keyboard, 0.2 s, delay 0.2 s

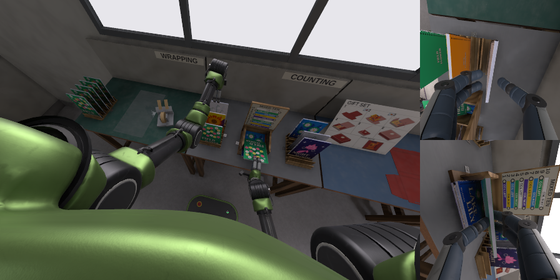R 265 783 280, 24 27 93, 7 -96 26, 0, tips 0 -7 144, 12 10 146, -12 10 146. L 47 656 645, -4 99 -12, 21 12 97, 25, tips 0 22 146, 12 -21 147, -12 -21 147. Base. Camera 1693, 0 88 47, 100 0 0

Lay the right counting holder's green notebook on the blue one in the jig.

R> d2 f9 w4 k2 j1 x1 thumb 0 1 -1 index 0 1 1
